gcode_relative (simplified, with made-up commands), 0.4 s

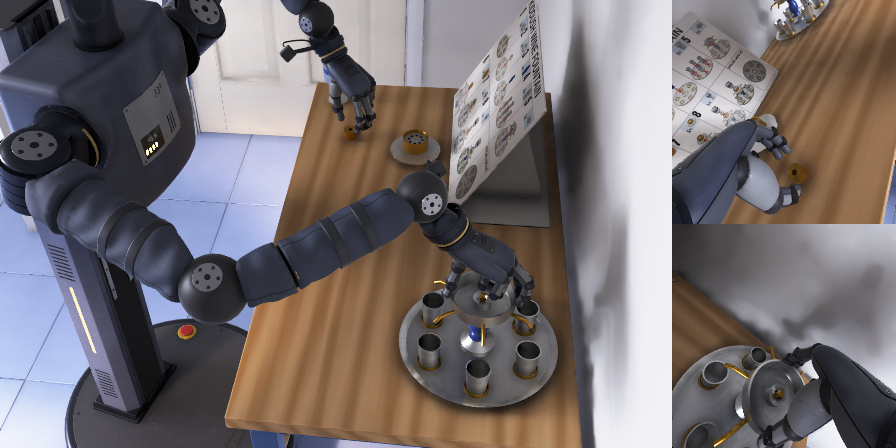R 706 -48 130, 0 -4 -100, 96 27 -1, 94, tips 15 -10 124, 23 99 125, 6 99 125, -10 42 56, -22 42 51. L 303 412 47, 0 0 -100, -92 39 0, 41, tips 15 -19 124, 24 -75 125, 7 -75 125, -10 -40 66, -21 -39 60. Base. Camera 853 -927 1086, -30 67 -68, 93 37 -4

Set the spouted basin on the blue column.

T1 G91 G1 X0.1 Y0.1 Z-6.0 A-0.1 B0.0 C1.2 S79.0
T1 M100 (thumb) -1.3 -1.9 0.1
T1 M100 (ring) 0.5 1.5 -0.6
T2 G91 G1 X0.0 Y0.0 Z0.0 A0.0 B0.0 C0.0 S41.2
